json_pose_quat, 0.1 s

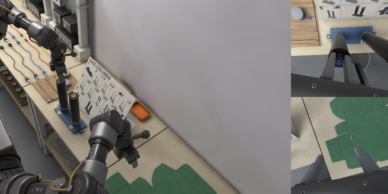R 484 -371 332, 26 0 -97, 0 -100 0, 70. L 464 243 265, 0 0 -100, -18 -98 0, 18. Camera 117 -787 1255, 48 51 -72, 80 -58 13
{"right": {"position": [0.484, -0.371, 0.332], "rotation": [0.000, -0.991, -0.001, -0.132], "gripper": 0.070}, "left": {"position": [0.464, 0.243, 0.265], "rotation": [0.001, 0.996, -0.089, 0.001], "gripper": 0.018}}

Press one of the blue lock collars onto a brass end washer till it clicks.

{"right": {"position": [0.486, -0.370, 0.332], "rotation": [0.000, -0.991, -0.001, -0.131]}, "left": {"position": [0.464, 0.244, 0.252], "rotation": [0.001, 0.996, -0.089, 0.000], "gripper": 0.000}}
